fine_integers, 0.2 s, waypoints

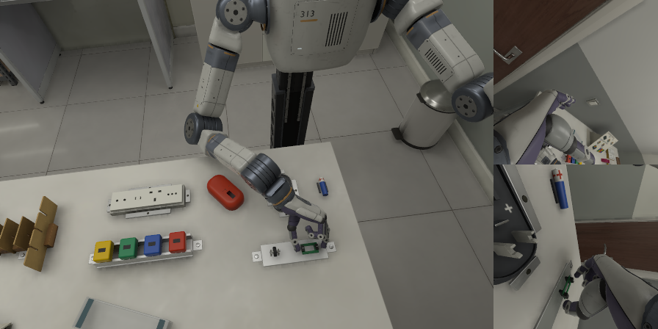R 620 -111 31, 72 0 -69, 1 100 0, 32, tips 15 15 125, 15 79 125, 6 44 74, -10 40 66, -21 39 60. L 606 150 481, 15 -99 2, -91 -13 39, 96, tips 15 12 123, 21 -106 124, 4 -106 125, -13 -107 122, -28 -104 102. Camera 848 -258 768, -55 2 -84, 11 99 -5
62044,-11114,3058,86,23367,-17,3184,1514,1455,12451,1544,7901,12512,598,4375,7444,-963,4011,6638,-2116,3874,5966,60621,14954,48100,14388,-8107,10282,9600,1503,1196,12310,2112,-10563,12425,397,-10616,12531,-1257,-10692,12153,-2815,-10436,10223

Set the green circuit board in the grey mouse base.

62045,-11112,2559,81,23356,-11,3156,1518,1437,12451,1547,7909,12511,599,4377,7454,-966,4015,6654,-2081,3876,6034,60625,14948,48100,14388,-8107,10282,9600,1501,1195,12309,2112,-10563,12425,397,-10616,12531,-1257,-10692,12153,-2815,-10436,10223
